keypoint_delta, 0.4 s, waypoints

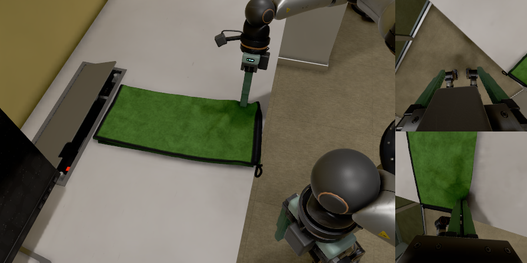R 116 758 682, -10 94 -34, 23 35 91, 3. L 151 585 209, 0 100 0, -50 0 86, 80. Camera 798, 0 79 61, 100 0 0

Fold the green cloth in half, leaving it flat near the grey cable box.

R503516509491487471502507515 L500500500
